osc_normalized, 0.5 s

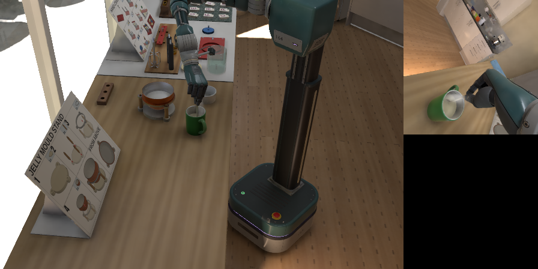R 478 -108 151, 24 9 -97, 29 94 16, 0, tips 15 41 125, 16 53 126, 6 45 62, -10 43 56, -22 42 51. Base. Camera 1513 922 1168, -56 -54 -63, -70 71 2

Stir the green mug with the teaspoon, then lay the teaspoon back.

[0.067, -0.086, -0.002, 0.000, 0.000, 0.000, 0.99, 0.000, 0.000, 0.000, 0.000, 0.000, 0.000, 0.000, 0.000, 0.000, 0.000, 0.000, 0.000, 0.000, 0.000, 0.000, 0.000, 0.000, 0.000]
